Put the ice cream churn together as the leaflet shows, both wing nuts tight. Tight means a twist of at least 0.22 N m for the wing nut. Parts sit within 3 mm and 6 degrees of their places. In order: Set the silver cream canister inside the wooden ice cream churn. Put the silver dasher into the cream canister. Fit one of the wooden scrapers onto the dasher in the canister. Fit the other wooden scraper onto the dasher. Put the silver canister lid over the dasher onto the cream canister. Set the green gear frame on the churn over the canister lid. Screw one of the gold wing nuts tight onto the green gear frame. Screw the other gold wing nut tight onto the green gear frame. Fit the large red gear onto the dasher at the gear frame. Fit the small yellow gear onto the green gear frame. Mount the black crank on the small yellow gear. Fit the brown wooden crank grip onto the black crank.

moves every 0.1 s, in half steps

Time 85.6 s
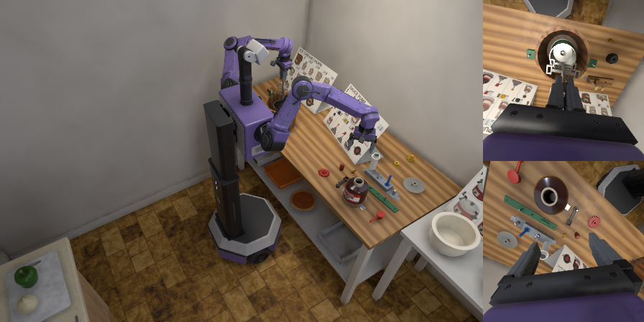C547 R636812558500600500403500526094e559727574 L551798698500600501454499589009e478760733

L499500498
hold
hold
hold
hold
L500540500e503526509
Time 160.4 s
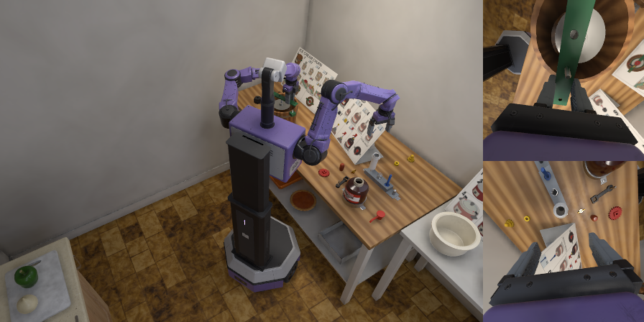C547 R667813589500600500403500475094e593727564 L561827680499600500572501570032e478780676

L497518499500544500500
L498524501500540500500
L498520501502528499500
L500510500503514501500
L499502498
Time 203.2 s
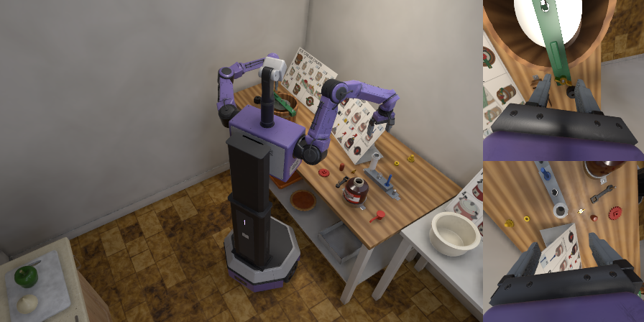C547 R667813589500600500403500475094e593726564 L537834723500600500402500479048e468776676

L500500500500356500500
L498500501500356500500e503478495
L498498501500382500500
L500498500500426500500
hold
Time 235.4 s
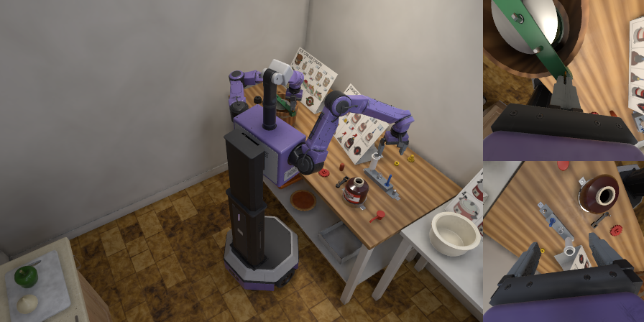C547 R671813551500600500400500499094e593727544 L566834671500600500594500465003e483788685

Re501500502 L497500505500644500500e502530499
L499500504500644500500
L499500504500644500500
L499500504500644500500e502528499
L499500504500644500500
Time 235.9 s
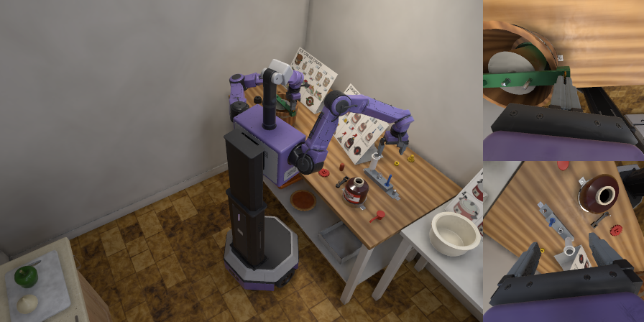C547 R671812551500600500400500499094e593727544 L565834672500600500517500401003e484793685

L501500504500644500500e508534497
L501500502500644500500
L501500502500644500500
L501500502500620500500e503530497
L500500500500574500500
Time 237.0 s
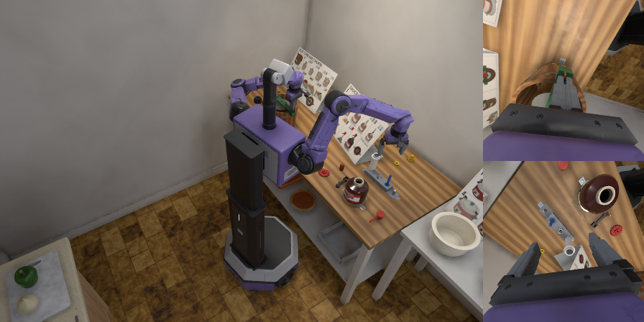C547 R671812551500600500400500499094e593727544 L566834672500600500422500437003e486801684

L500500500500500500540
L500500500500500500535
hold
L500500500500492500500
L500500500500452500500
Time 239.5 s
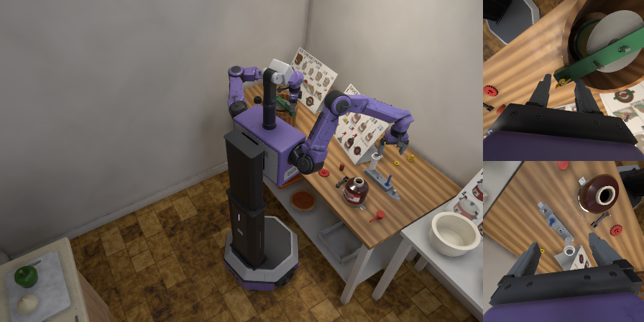C547 R671813551500600500400500499094e593727544 L566834672500600500509500600047e482779684

L500500500500356500500e499478496
L500498500500358500500
L500500500500358500500
L498500501500358500500e498472494
L498500501500356500500
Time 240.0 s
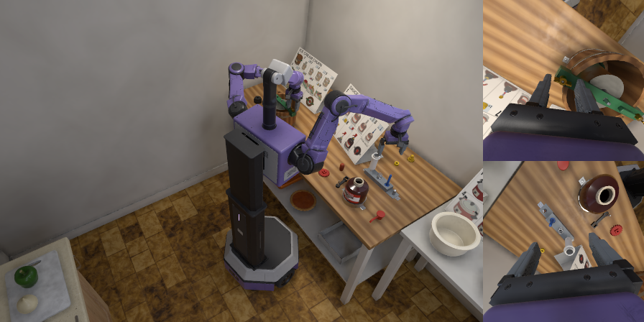C547 R671812551500600500400500499094e593727544 L566834672500600500419499558047e483773683

L499498498499356498500e500478494
L500498500500364500500
L500500500500402500500
hold
hold
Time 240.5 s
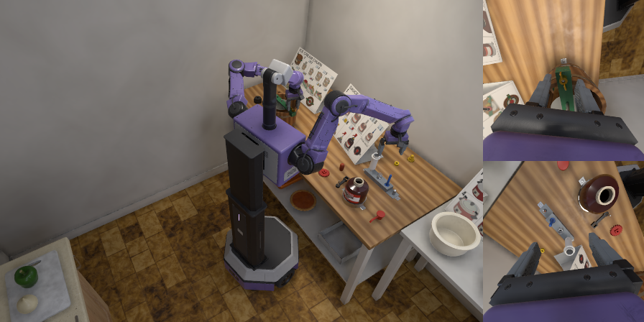C547 R671812551500600500400500499094e593727544 L566834672500600500402500479047e483769682

L500500500500496500460
L500500500500500500460
L500500500500500500468
hold
L499500498499508498500
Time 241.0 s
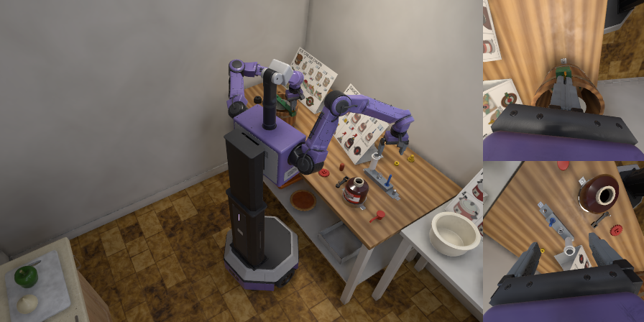C547 R671813551500600500400500499094e593727544 L566834672500600500403500477003e483768682

L499500498500546500500e497516505
L499500498500592500500
L497500499500626500500
L497500499500640500500e496530508
L497500499500642500500
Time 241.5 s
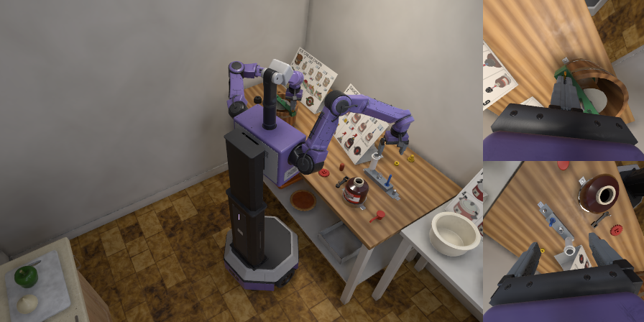C547 R671813551500600500400500499094e593727544 L566834672500600500407500537003e482772683

L497500499500644500500e498530507
L496500499500644500500
L496500499501644502500e500530506
L496500501501644502500
L494500502501644502500
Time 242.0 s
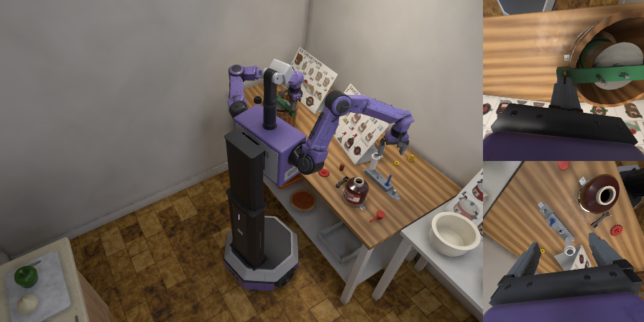C547 R671813551500600500400500499094e593727544 L566834672500600500485500599003e483778684

L494498502500644500500e501528504
L494498502500644500500
L495498504502644499500
L495498504502644499500e501522502
R496498501 L495498504502644499500
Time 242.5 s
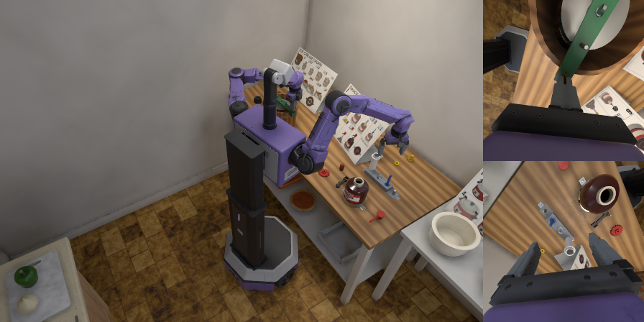C547 R671813551500600500400500499094e593727544 L566834671500600500578500563003e483783685

L496498506502644499500e501528502
R498498501 L497498505500644500500
L497498505502644499500
L497498505502644499500e503526501
L497498505502644499500
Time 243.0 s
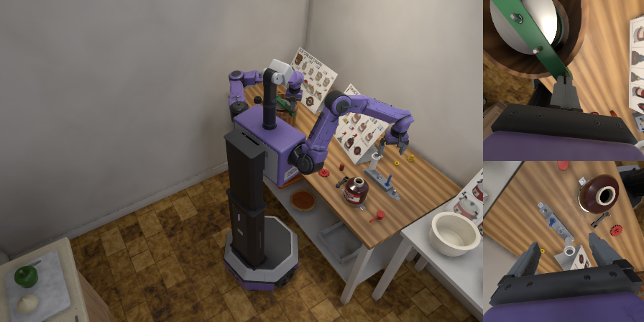C547 R671813551500600500400500499094e593727544 L566835671500600500593500464003e483788685

Re500500500 L497498505502644499500e504530501
L499498504502644499500
L499498504500644500500e504532499
L499498504500644500500
L501498504500642500500
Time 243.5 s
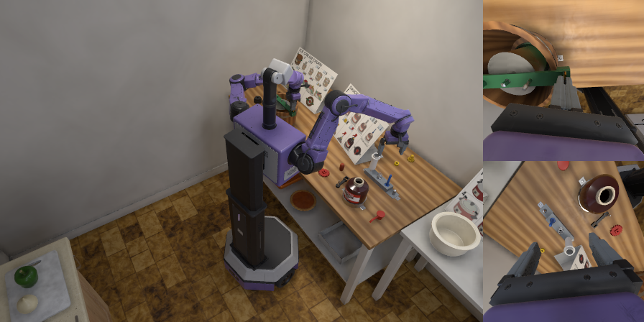C547 R671812551500600500400500499094e593726544 L565835672500600500516500401003e484794685

L501498502500642500500e506530498
L501498502500642500500
L501498502499636498500
L500498500499598498500
L500498500499554498500
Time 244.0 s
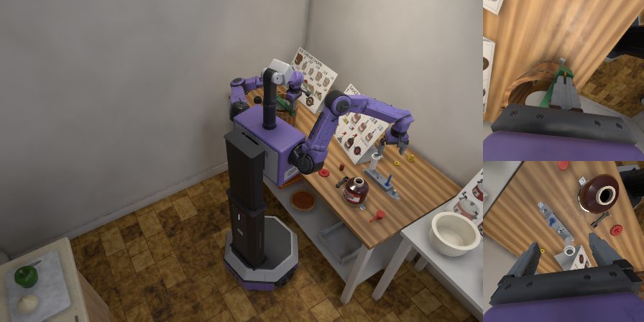C547 R671813551500600500400500499094e593727544 L566835672499600500428500431003e485800684

hold
hold
hold
hold
L500498500500500500540
L500498500500500500540
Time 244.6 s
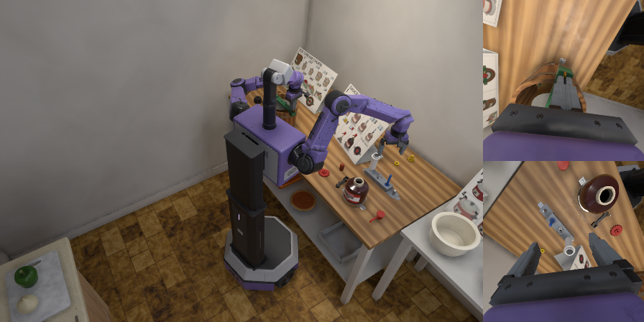C547 R671813551500600500400500499094e593727544 L566835672500600500422500437003e485800684

L500498500500500500540
L500500500500500500514
hold
hold
L499500498500474500500e500502500
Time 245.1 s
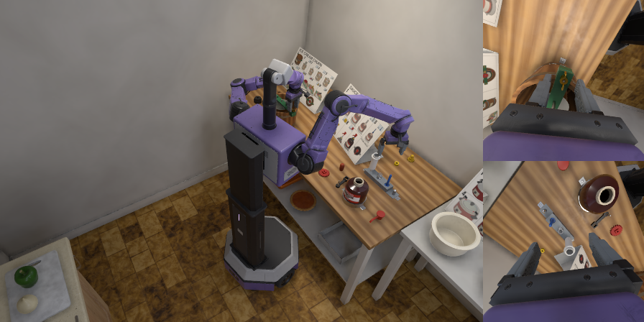C547 R671813551500600500400500499094e593727544 L566834672500600500422500437047e485800684

L499500498500430500500
L499498498500390500500
L500498500500366500500e491472503
L500498500499358498500
L500500500500356500500
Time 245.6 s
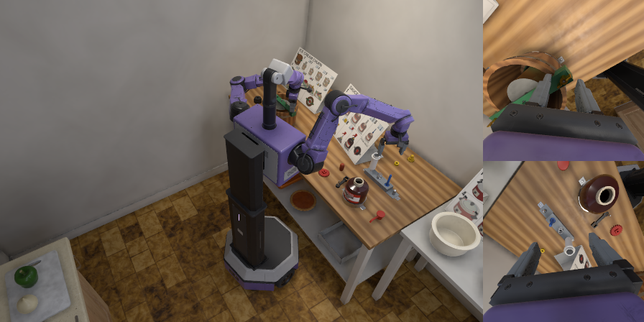C547 R671812551500600500400500499094e593727544 L566834672500600500483500401047e485796685

L500500500500358500500e494474502
L500500500500358500500
L500500500500358500500
L500500500500356500500e496474499
L500498500500356500500
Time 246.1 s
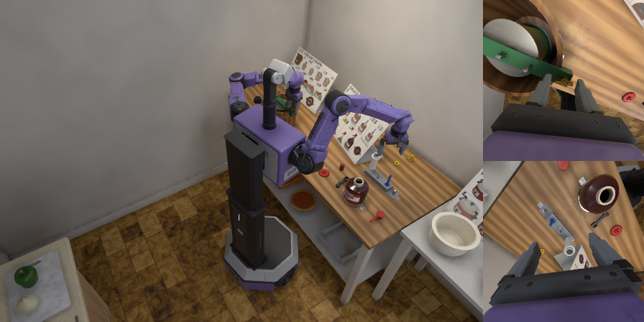C547 R671813551500600500400500499094e593727544 L566834672500600500576500435047e483790685

L500498500500356500500
L500498500500356500500e496476499
L500500500500358500500
L500500500500358500500
L500500500500358500500e499478498
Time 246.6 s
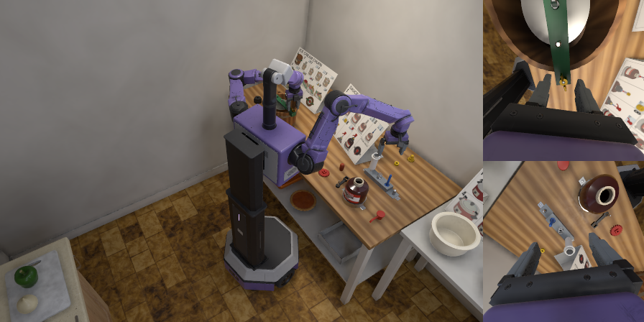C547 R671812551500600500400500499094e593727544 L566834672500600500594500533047e483785685

L498500501500356500500
L500500500500356500500
L500500500500356500500e501480497
L500498500500356500500
L499500498498356501500
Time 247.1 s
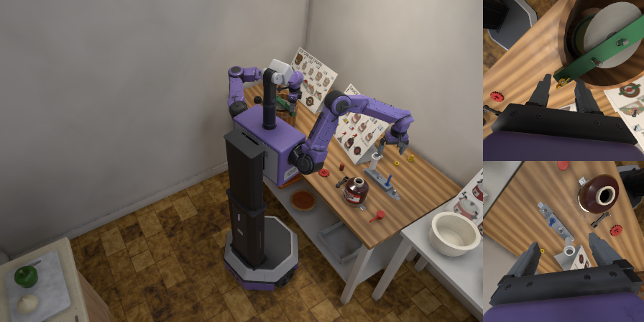C547 R671813551500600500400500499094e593727544 L566834672500600500519500598047e482780684

L500500500498358501500e501474496
L500500500500358500500
L500498500500358500500e501476496
L500498500500356500500
L499498498500356500500e498474494
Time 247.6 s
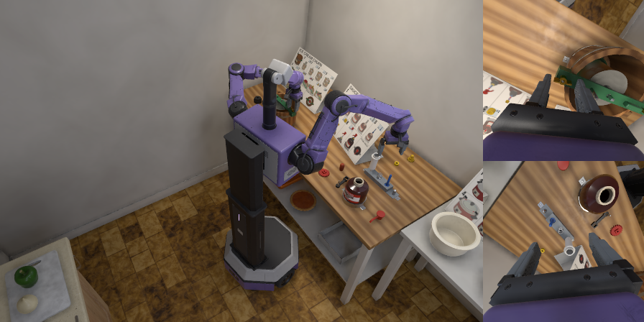C547 R671812551500600500400500499094e593727544 L566834672500600500425500566047e483774683

L500500500500356500500
L500500500500356500500e500476494
L500500500500382500500
L498500501500426500500
hold
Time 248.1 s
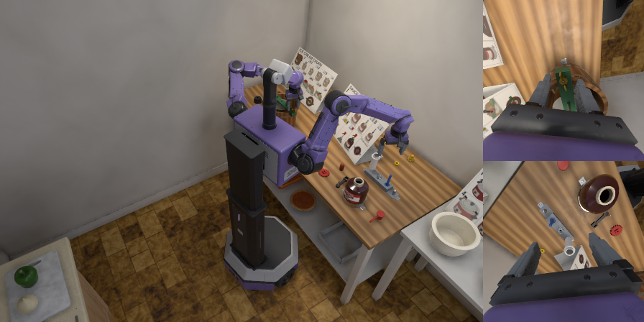C547 R671812551500600500400500499094e593727544 L566834672500600500402500481047e483769682

hold
L500498500500498500460
L500498500500500500460
L500500500500500500462
L499500498
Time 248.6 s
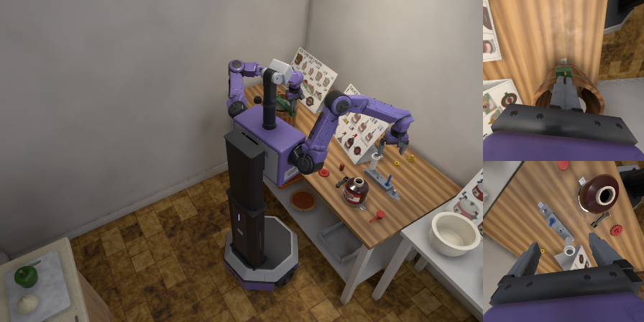C547 R671813551500600500400500499094e593727544 L566834672500600500403500477004e483769682

hold
hold
L499500498500526500500
L499500498500570500500e497518505
L499500498500612500500
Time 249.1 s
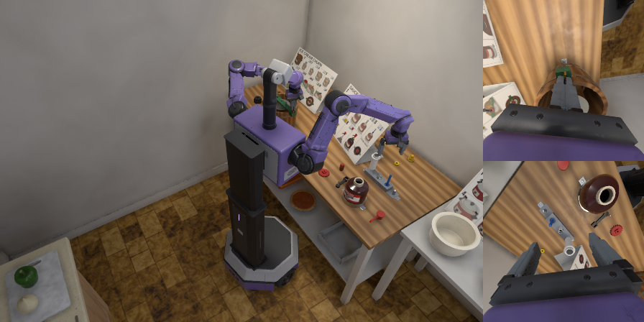C547 R671813551500600500400500499094e593727544 L566834672500600500401500490003e483770682

L497500499500634500500
L497500499500642500500e496530508
L497500499500644500500
L496500499500644500500
L496500499500644500500e502530506
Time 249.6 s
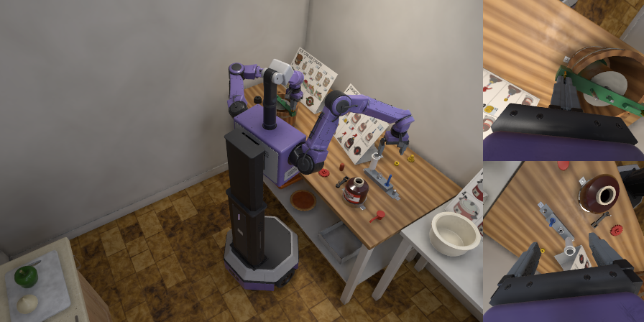C547 R671813551500600500400500499094e593727544 L566834672500600500438500578003e483775684

L496500499500644500500
R496498501 L494500500502644499500
L494500502502644499500e501528504
L494500502502644499500
L492500503500644500500
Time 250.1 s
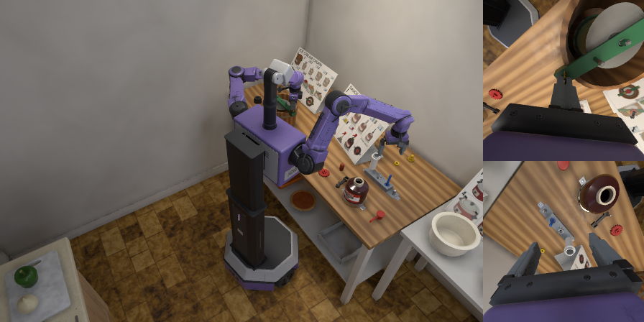C547 R671813551500600500400500499094e593727544 L566834672500600500536500593003e483781685

L493500504500644500500e499526503
R498498501 L493500504500644500500e499528503
L496500506502644499500e499530503
L496500506502644499500
L496500506502646499500
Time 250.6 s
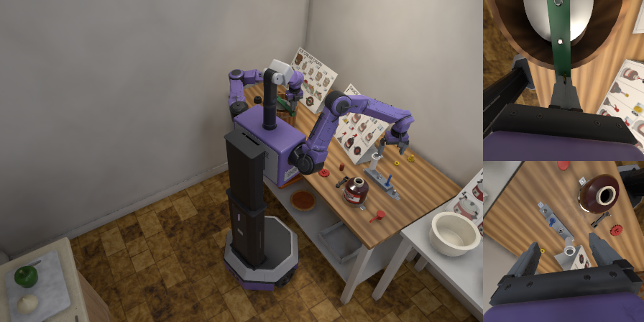C547 R671813551500600500400500499094e593727544 L566834671500600500599500516003e483786685

R498500501 L497500505502646499500e503524501
L497500505502644499500
Re502500499 L497500505502644499500e504530501
L499500504502644499500
L499500504502644499500e504530499
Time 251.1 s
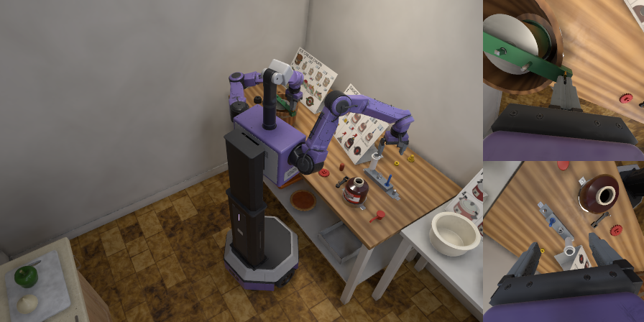C547 R671813551500600500400500499094e593727544 L565834671500600500564500423003e483791685

Re499500498 L499500504502644499500
L501500504500644500500
L501500504500644500500
L501498502500644500500
L501498502499644498500e505532496
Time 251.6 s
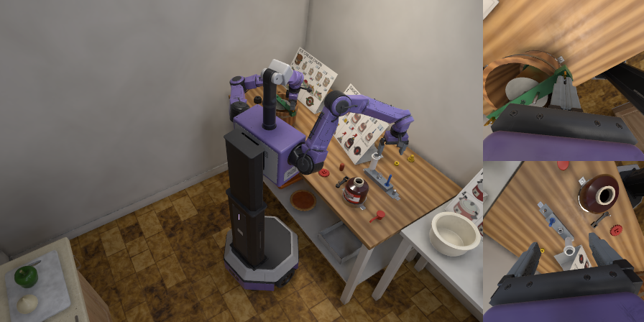C547 R671813551500600500400500499094e593727544 L565834672499600500465500406003e485797685

L501498502499618498500
L500498500499574498500
hold
hold
hold
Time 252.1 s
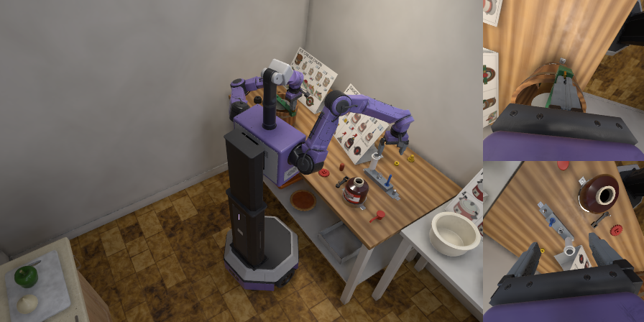C547 R671813551500600500400500499094e593727544 L566834672500600500422500437003e485801684

hold
L500498500500500500500
L500498500500500500540
L500498500500500500540
L500498500500500500539
hold
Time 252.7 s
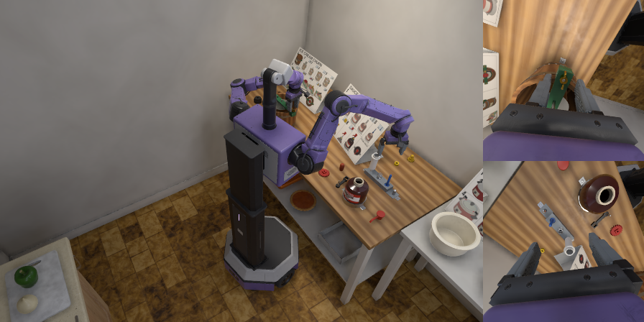C547 R671813551500600500400500499094e593727544 L566834672500600500422500437048e485801684

L499502498500492500500
L499502498500454500500
L500500500500412500500
L500498500500378500500e497472503
L500498500500364500500
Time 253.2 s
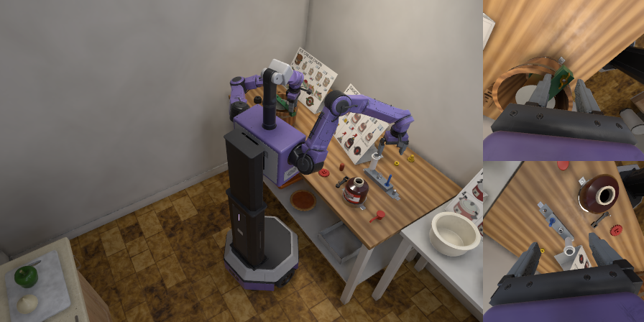C547 R671813551500600500400500499094e593727544 L566834672500600500462500408048e485798685

L500500500500360500500e494478502
L500500500500360500500
L500500500500360500500
L500500500500360500500e496474501
L500498500500360500500
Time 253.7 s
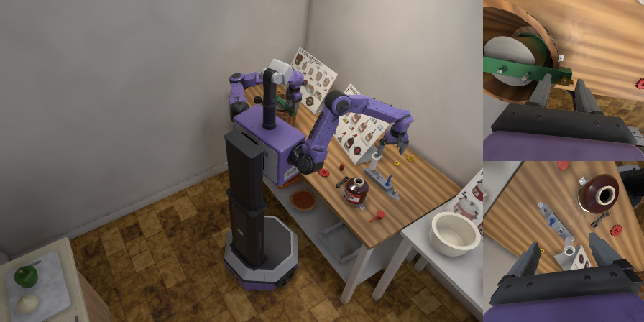C547 R671813551500600500400500499094e593727544 L566835672500600500559500419048e484792685

L500500500500360500500
L500498500500360500500e494476500
L500500500500360500500
L499498498500360500500
L500500500500360500500e497478499
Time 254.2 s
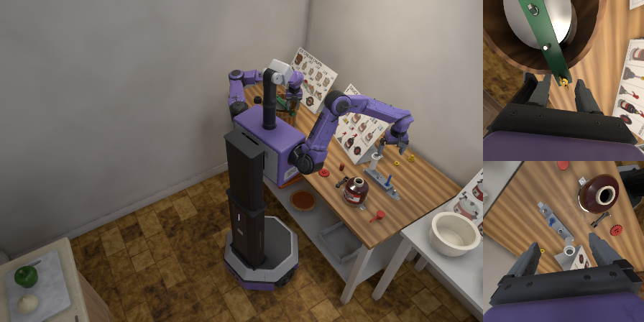C547 R671813551500600500400500499094e593727544 L566834672500600500600500507048e483786685

L500498500500360500500
L500500500500360500500
L500498500500360500500e499480498
L500500500500360500500
L500500500500360500500
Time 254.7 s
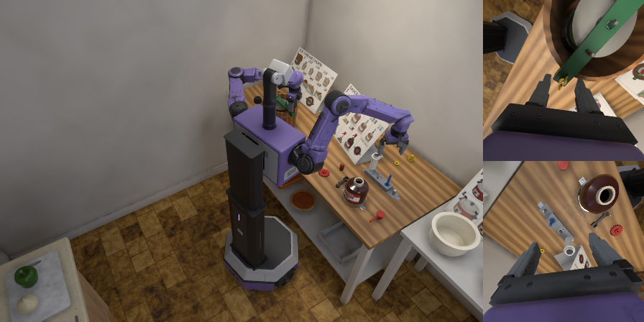C547 R671813551500600500400500499094e593727544 L566834672500600500546500589048e482782685

L500500500500360500500e499474496
L500500500500360500500
L499500498498360501500e499476496
L500498500498360501500
L500498500500360500500e501476496
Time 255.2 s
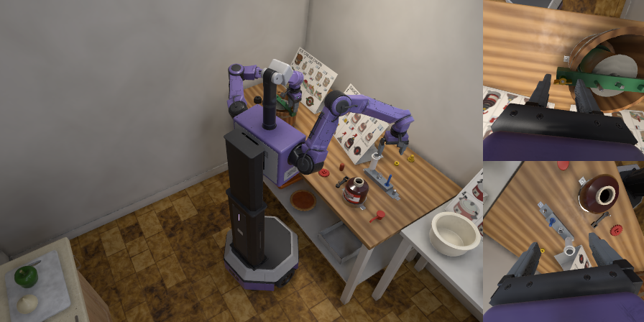C547 R671812551500600500400500499094e593727544 L566834672500600500449500586048e482776684

L500498500500360500500
L500500500500360500500e501480496
L500500500500358500500
L500500500500366500500
L500500500500404500500
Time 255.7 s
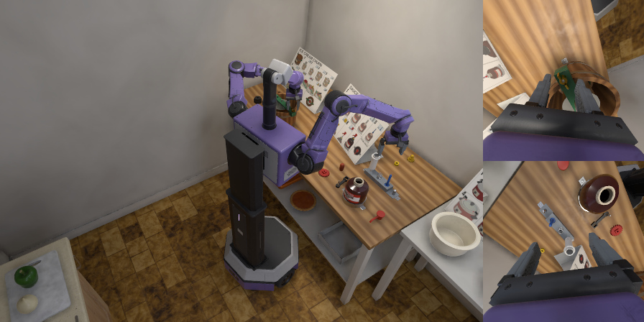C547 R671813551500600500400500499094e593727544 L566834672500600500400500503048e483771682

hold
hold
L500498500500496500460
L500500500500500500460e499508503
L500500500500500500460
